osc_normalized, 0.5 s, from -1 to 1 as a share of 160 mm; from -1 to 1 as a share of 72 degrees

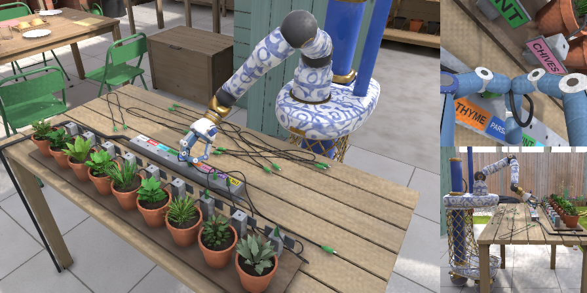R 585 -185 78, 78 -10 -62, 14 -93 33, 0, tips 0 -12 132, 6 2 133, -5 3 134. Base. Camera 1185 421 736, -64 -49 -58, -60 80 -1

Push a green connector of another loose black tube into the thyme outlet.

[0.004, -0.011, -0.001, 0.000, 0.000, 0.000, 1.00, 0.000, 0.000, 0.000, 0.000, 0.000, 0.000, 0.000, 0.000, 0.000, 0.000, 0.000, 0.000]
